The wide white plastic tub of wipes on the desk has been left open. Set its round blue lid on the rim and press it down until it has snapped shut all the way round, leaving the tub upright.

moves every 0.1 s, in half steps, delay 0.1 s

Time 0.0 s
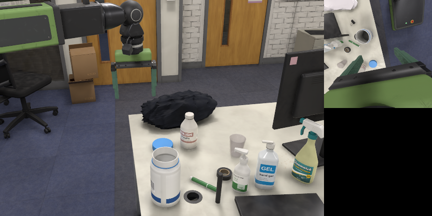C528 R477609477500600500401500487110e456542464

hold
R504500505499496497500
R512500512498490492500
R520498521497480486500
R529496529493472480500
R534494537494466475500
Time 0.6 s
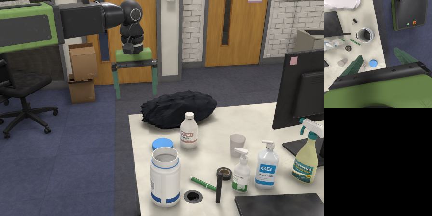C528 R478609478503600499402503482110e455542465

R537492540492462474500
R536490542490462473500
R535486544490462473500
R532484547490462473500
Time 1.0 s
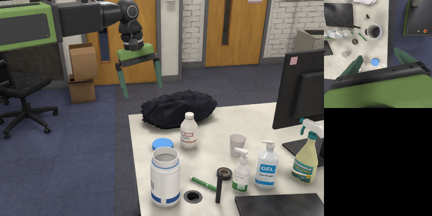C528 R485608485519598496410516460110e451542474

R532482547489460472500
R530480551489460472500
R529478552489460472500
R527476553488462474500
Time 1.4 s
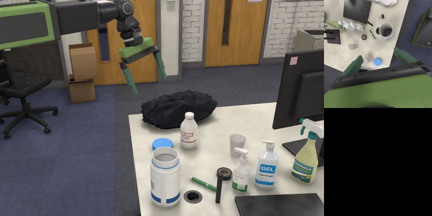C528 R490605493534594496424525440110e447542480

R526474555488462474500
R523470555488462474500
R519468558488462474500
R518468560485462475500
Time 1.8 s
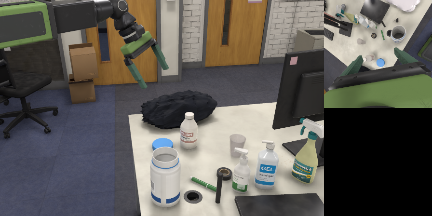C528 R494601501548588498443529424110e443542486

R514468562485462475500
R513466564485462475500
R511464564486462473500
R508462565484462472500
